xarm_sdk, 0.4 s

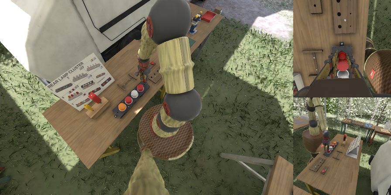R 436 -138 107, -1 0 -100, -97 -23 1, 30. Base. Camera 23 155 897, 31 -24 -92, -60 -80 0
arm.set_servo_cartesian([436.0, -138.1, 107.0, 179.7, 0.0, -76.8])
arm.set_gripper_position(192)
base.move(0.0, 0.0, 0.0)

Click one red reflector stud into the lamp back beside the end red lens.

arm.set_servo_cartesian([436.5, -135.7, 70.5, 179.7, 0.0, -76.8])
arm.set_gripper_position(0)
base.move(0.0, -0.1, 0.0)
